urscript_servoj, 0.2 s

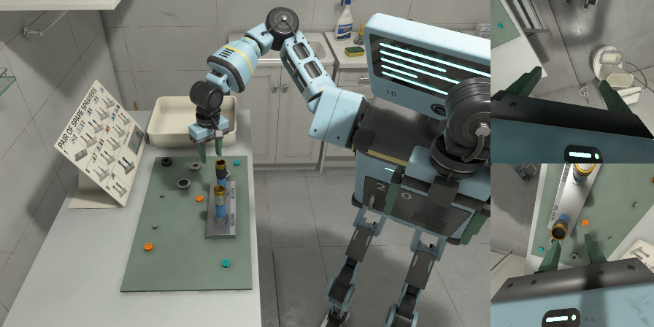R joints 64 136 -56 120 118 -66 102, 225 -578 199, 0 0 -100, 93 -37 0, 46. L joints 150 10 -76 76 119 -115 76, 431 23 450, 0 0 -100, 0 100 0, 110. Torso joints 398. Base. Camera 931 -19 912, -65 -40 -64, -52 85 0
servoj([1.1168, 2.3743, -0.9743, 2.1031, 2.0606, -1.1532, 1.7722]) # right
rq_move(148) # right
servoj([2.6246, 0.1751, -1.3239, 1.3187, 2.0810, -2.0055, 1.3305]) # left
rq_move(0) # left
set_torso([0.398])
set_base([0.000, 0.000, 0.0000])

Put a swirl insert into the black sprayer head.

servoj([1.1036, 2.3195, -0.9665, 2.0410, 2.0438, -1.1672, 1.6988]) # right
servoj([2.6247, 0.1740, -1.3242, 1.3175, 2.0808, -2.0056, 1.3303]) # left
